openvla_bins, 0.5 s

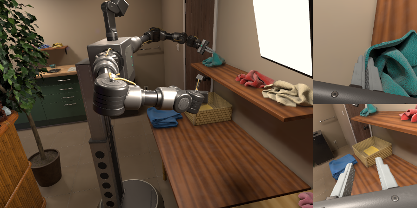R 190 -51 960, 27 -20 94, 96 5 -26, 40. L 450 -406 1595, 78 52 -34, -44 85 29, 3. Base. Camera 822, -6 -92 -40

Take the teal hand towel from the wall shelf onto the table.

128 128 128 128 128 128 92 108 88 100 125 119 147 3 128 128 128
